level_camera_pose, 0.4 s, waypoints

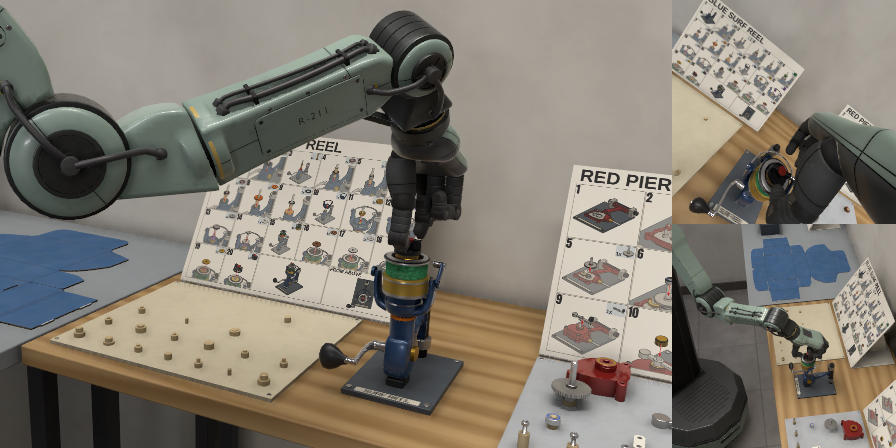R 106 246 883, -1 100 1, 41 0 91, 34, tips 20 20 135, 21 93 137, 8 52 90, -13 49 80. Base. Camera 440, 1 25 97, 100 -5 0
R526561471499600501541500591034t500500500i500500500m500500500r500500500 B500500500

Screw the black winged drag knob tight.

R527561472499600501541500591052t502487513i499514514r500499499
